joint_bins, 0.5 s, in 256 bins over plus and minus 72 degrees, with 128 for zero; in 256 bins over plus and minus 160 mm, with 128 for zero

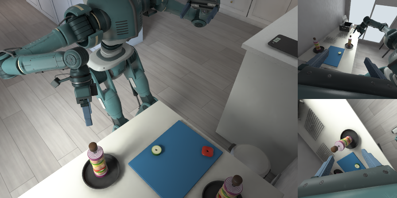R joints 124 99 -109 130 -107 95 151, 349 -452 254, 32 -25 -91, -77 49 -40, 85. L joints 55 39 -16 116 -71 80 -24, 403 98 436, 11 -93 -36, -99 -7 -12, 110. Torso joints 416. Base. Camera 829 -681 853, -45 52 -72, 75 66 0

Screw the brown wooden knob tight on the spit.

done
